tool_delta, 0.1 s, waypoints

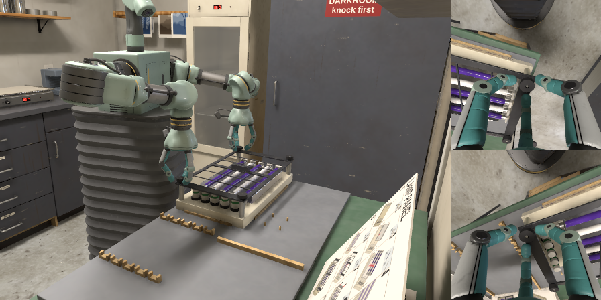R -124 395 962, -2 100 -4, 99 2 12, 36, tips 0 -26 147, 23 13 146, -22 13 147. L 62 394 1286, -1 100 0, -29 0 96, 36, tips 0 26 147, 22 -13 146, -23 -13 146. Base. Camera 1359, 1 30 95, 100 -2 0

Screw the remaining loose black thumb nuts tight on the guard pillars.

R499500500500500498499t500501500i500500500m500501499 L499500501500500498501i500500500m499499500 B500500500
